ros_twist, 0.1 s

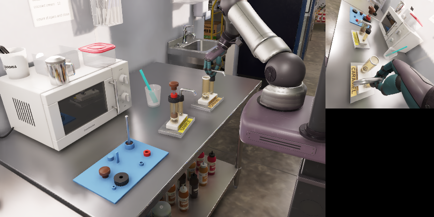R 440 -406 156, 0 1 -100, 67 74 0, 3, tips 15 37 124, 24 56 125, 5 54 124, -10 43 56, -22 42 51. Base. Camera -24 889 660, 45 -76 -46, -87 -50 -3

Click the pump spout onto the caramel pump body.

twist: {linear: {x: -0.001, y: 0.002, z: -0.029}, angular: {x: 0.00, y: 0.00, z: 0.00}}
gripper: {position: 0.000}
thumb: {thumb_x: 0.000, thumb_y: 0.000, thumb_z: 0.000}
index: {index_x: 0.000, index_y: 0.000, index_z: 0.000}
middle: {middle_x: 0.000, middle_y: 0.000, middle_z: 0.000}
ring: {ring_x: 0.000, ring_y: 0.000, ring_z: 0.000}
little: {little_x: 0.000, little_y: 0.000, little_z: 0.000}
cmd_vel: {linear: {x: 0.000, y: 0.000}, angular: {z: 0.00}}
